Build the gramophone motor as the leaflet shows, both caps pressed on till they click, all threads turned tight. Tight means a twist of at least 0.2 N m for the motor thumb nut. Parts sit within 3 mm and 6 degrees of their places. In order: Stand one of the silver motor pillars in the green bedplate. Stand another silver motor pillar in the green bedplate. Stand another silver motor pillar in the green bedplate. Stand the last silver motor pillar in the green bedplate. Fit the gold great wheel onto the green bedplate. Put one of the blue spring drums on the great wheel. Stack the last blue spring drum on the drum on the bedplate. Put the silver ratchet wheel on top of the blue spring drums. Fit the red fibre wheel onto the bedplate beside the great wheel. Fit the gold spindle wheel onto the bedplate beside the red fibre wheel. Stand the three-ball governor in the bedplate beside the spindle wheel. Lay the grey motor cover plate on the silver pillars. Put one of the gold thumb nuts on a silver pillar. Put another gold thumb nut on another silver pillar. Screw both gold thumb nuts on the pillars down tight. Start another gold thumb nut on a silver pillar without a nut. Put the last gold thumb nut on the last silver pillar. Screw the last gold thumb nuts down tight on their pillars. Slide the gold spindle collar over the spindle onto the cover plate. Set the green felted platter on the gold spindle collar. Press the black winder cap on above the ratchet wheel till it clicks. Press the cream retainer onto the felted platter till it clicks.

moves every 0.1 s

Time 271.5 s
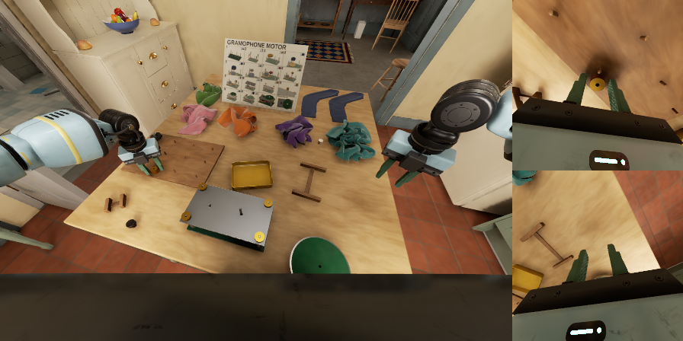C551 R591595318500600500576500435037e637527258 L405631355500600500592500540040e381552285 E500552

hold
L500500500501500500494
hold
L500500500500500500494
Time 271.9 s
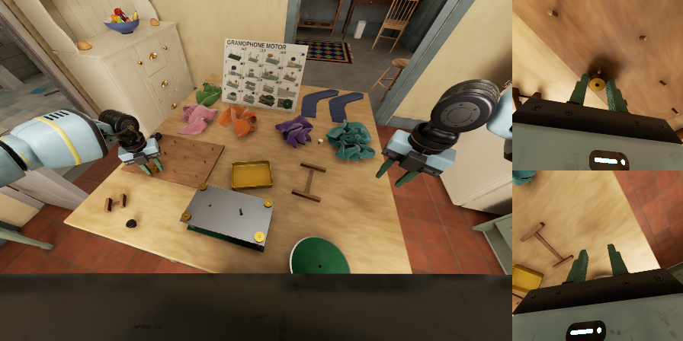C551 R591595318500600500576500435037e637527258 L405631355500600501592500540028e381552285 E500552

hold
L500500500500500500494
hold
hold
hold
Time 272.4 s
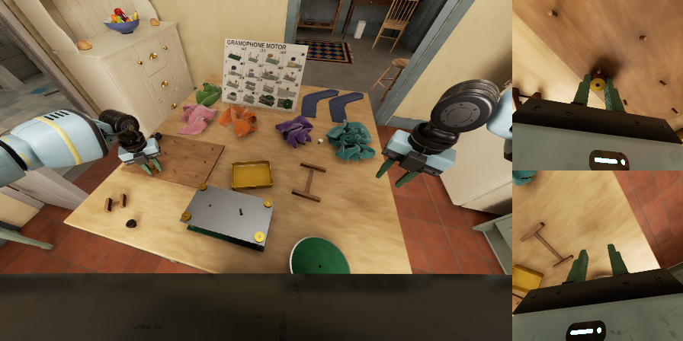C551 R591595318500600500576500435037e637527258 L405631355500600500592500540025e381552285 E500552

L500486500500500500494e498490500
L503472498
L514464491500502500500
L527466483499505501500
